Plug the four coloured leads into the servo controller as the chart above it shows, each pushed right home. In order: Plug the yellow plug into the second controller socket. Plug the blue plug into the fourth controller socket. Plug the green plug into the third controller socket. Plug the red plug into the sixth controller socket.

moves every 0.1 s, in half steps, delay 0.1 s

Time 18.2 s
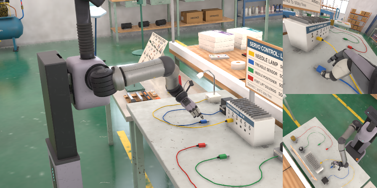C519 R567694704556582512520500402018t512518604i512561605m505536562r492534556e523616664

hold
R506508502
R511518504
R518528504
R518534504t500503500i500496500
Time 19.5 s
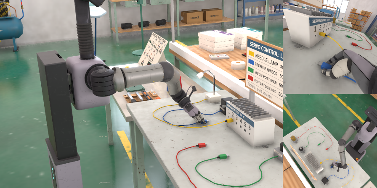C519 R570701705556582512520500402008t512524604i513552606m505536562r492534556e522623666

R497486501t501510497i502490496m500500498r500500498
R501468498t501516495i502485494m500500497
R503446484t501512497i502490496r500500497
R507432465501498498500t500507498i501494498m500500497
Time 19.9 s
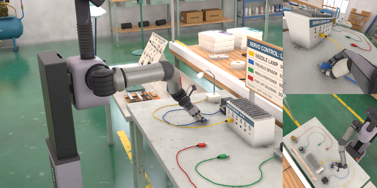C519 R570699705556582512520500402006t513524604i513550605m506537560r492534554e522622666

R513440433r500500498
R520458404m500500497r500500498
R527478383500498500500r500500498
R528490374t501508498i501493498m500500497r500500498
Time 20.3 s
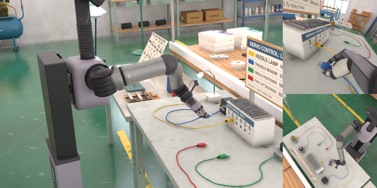C519 R573690694556582513522501402007t512524604i513550605m506537557r492534551e526612657

R529494371498496499500r500500498
R529496371t501507498m500500498r500501498
R537496378500496500500m500501498
R549500388
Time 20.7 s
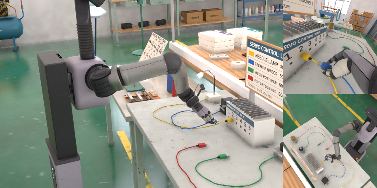C519 R578690674556582514523500403007t513524604i513551605m506537554r492534549e528606641

R565502414499498502500
R578504441r500501499
R575506469
R562504489
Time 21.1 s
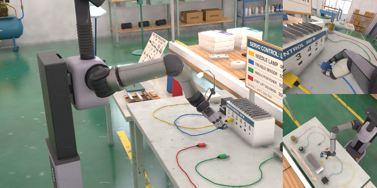C519 R589690660555582514525500403007t513524604i513551605m506538553r492535548e528606630

R539502498t501509498i502491497
Rt501506499i501493498
hold
hold
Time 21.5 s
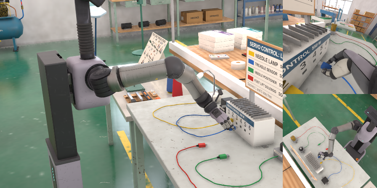C519 R595691659555582514524500403007t513524604i513551605m506538553r492536547e529608631

hold
hold
hold
R508496502499498502500
R515496505498496506500
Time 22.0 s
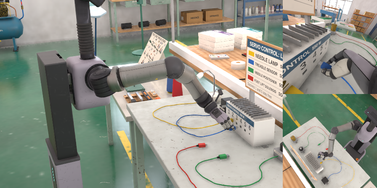C519 R595691659555582514525500403008t513524604i513550605m506538553r492536547e529609631

R520496504498496506500
R517496506
R517496506499498502500
R517496506
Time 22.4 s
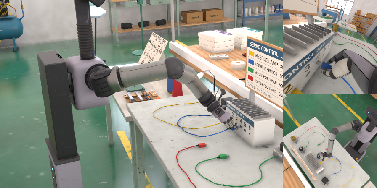C519 R598691659553584514526500403008t513524604i513550605m506538553r492536547e529609632

hold
hold
R503498503500500500500t501508498
Rt502510497i502491497
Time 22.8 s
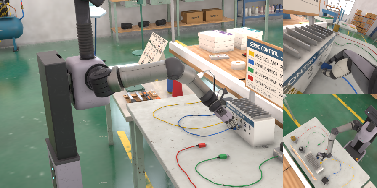C519 R600691660552584514527500404008t512524604i513550605m506538553r492536547e529610633

Rt502512497i502489497
Rt503513496i502488495
Rt503514496i502486495
Rt503515495i502484493
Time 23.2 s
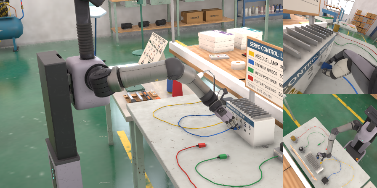C519 R600691660552584514526500404007t512525604i513551605m506538553r492536547e529610633

Rt504520493i504480492
R504498508500502500500t505531485i506470483
R507498511500506500500t506533483i507468481
R510498514t506534483i507467480
R514498515500508500500
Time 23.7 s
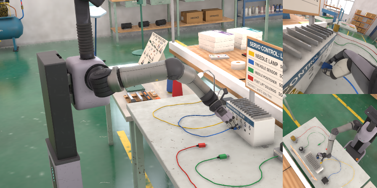C519 R601691660552584514525500403005t511526603i513550605m506538553r492536547e529611634

R514498515
R518498516501506498500
R520498517
R522500517501502498500
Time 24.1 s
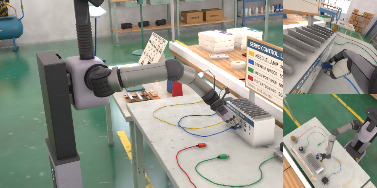C519 R602691661552585511521500402004t510527603i513551605m506538553r492536547e529613637

hold
hold
Rt508531484i508465479r500501499
R511500512
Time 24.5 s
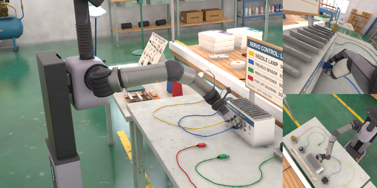C519 R603691662553584510519500402004t509528603i513552606m506538553r492536547e529614638

hold
Rt507530485i507466480
R506500508t503515495i503482493
R499498504t500499500i500499500
R496500501t501498500i500501500
R494500498500500500500t501497500i500501500
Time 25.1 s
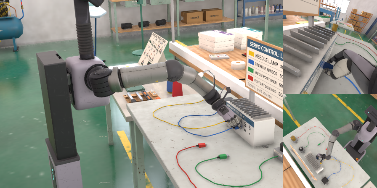C519 R603690662553584511520500402006t508528603i512555606m506538553r492537547e530614638

Rt501496500i500502499
Rt501493501i500505499m500500502r500499503
R490488499t502494501m500498504r500499504
R482472496t503497501i500501500m500498506r500499504
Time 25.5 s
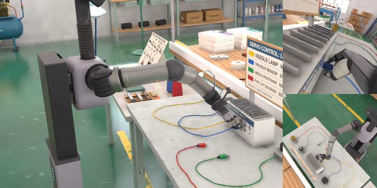C519 R603691662553584511520500402013t509522603i512558605m506538554r492536548e530613637

R468462483t502496501i500502500m500499506r500499504
R455458464m500501505r500499504
R443470435501498498500t501498500m500500502r500499504
R436486406t501499500m500500502r500499503
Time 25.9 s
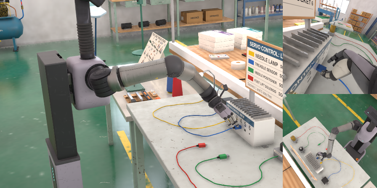C519 R598685658553584511520500402018t512518604i512561605m506536561r492535553e529608633

R432502386501498496500e473470386
R428512376e466480382
R427516374e459490380
R425516375499500497500
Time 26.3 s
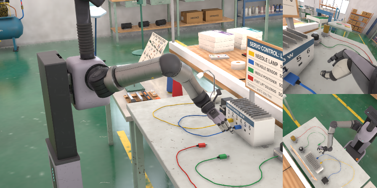C519 R588685640554583512521500402019t512518604i512561605m506536562r492534556e525602616

R428518378499498496500
R430518383
R442528406
R458538434
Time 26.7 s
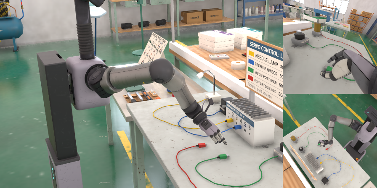C519 R577688620556582512522500402019t513518604i512561605m506536562r492534556e517601597

R476536465500500500500
R490524484
hold
hold
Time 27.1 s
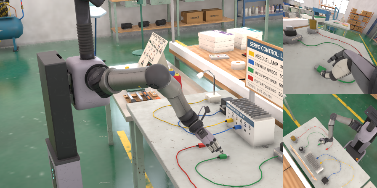C519 R573693614556582513522500402019t513518604i512561605m506536562r492534556e513604591

hold
R497498501
R499500502
R505508504
R513520504
R517528506
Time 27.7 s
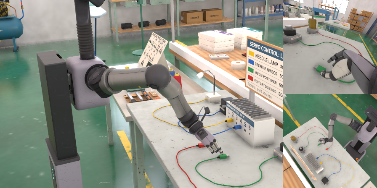C519 R573694613556582513522500402019t513518604i512561605m506536562r492534556e513605591

R517534506500498500500t500505500i500495500
R513534504
R507528504t500505500i500495500
R501518503t500504500i500495500
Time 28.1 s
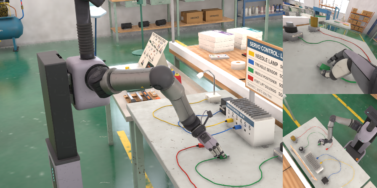C519 R576699614556582513523500403014t513521604i512558605m506536562r492534556e517607595

Rt500504500i500495500
Rt500504500i501495500
Rt500504500i501495500
Rt499501499i500498499
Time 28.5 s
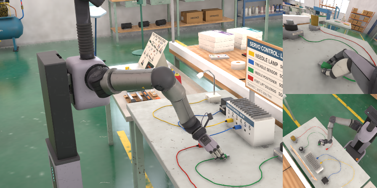C519 R576701614556582513523500403008t513524605i513553606m506536562r492534556e518608596

R500498500t500508497i501492497m500501499r500500499
R499482502t501514495i502486495m500500497r500500497
R498462506t501518494i503485494
R496438526t501511497i502490497m500500497
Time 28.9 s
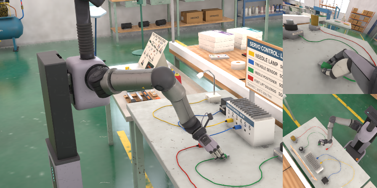C519 R576701614556582513523500403006t513526604i513551605m506537561r492534554e517608596

R492430552t500506499i501494499m500500497r500500498e494470504
R488444589i500494498r500500498
R487464618500498500500m500500497r500500498
R486484636t501507498r500500498
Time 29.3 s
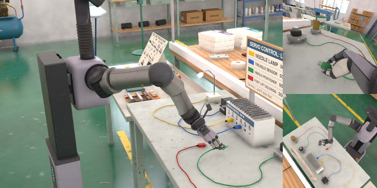C519 R576691621556582513523500403006t513525604i513552605m506536558r492534552e516603596

R487492645
R486496647500498500500m500500498r500501498
R496498644
R520500633
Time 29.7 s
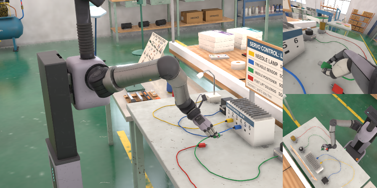C519 R574689643556582513524500403006t513526604i513552605m506537555r492534549e524602612

R551502617500498500500m500501499r500501499
R578504592
R591504569t501508498i501492498r500501499
R583504548t501510497i501490497
